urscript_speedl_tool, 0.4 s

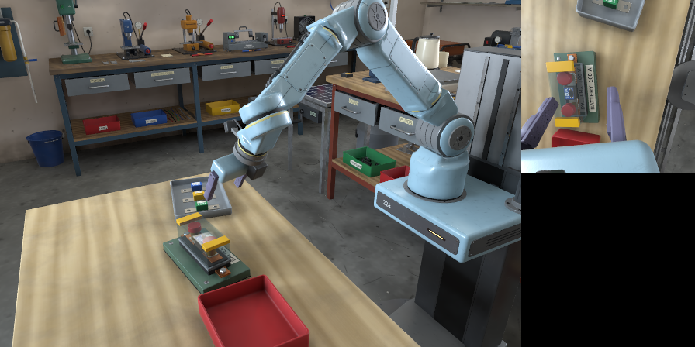R -60 389 808, -33 87 36, 73 0 69, 72. Base. Camera 1399, -1 42 91, 100 2 0

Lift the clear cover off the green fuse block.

speedl(in_tool([-0.043, -0.151, -0.003, -0.14, 0.31, 0.25]), a=5)
rq_move(0)
set_base([0.000, 0.000, 0.000])
